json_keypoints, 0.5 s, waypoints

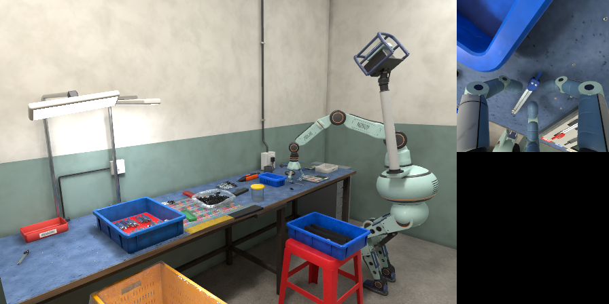R 507 312 17, -1 0 -100, 13 -99 0, 36, tips 0 -26 133, 23 13 132, -22 13 132. Base. Camera -689 2052 622, 72 -67 -18, -68 -73 -3
{"arm": {"points": [508.4, 312.2, 137.1, 503.1, 339.6, 17.1, 510.6, 284.1, 17.2], "thumb": [0.0, -26.3, 132.7], "index": [22.5, 13.0, 132.5], "middle": [-22.1, 13.0, 132.3]}, "base": [0.0, 0.0, 0.000]}

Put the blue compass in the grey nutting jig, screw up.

{"arm": {"points": [511.1, 312.5, 116.6, 506.3, 339.3, -3.4, 513.5, 285.6, -3.4], "thumb": [0.0, -24.1, 132.9], "index": [20.7, 11.9, 132.6], "middle": [-20.1, 12.0, 132.6]}, "base": [-0.5, 0.0, 0.000]}
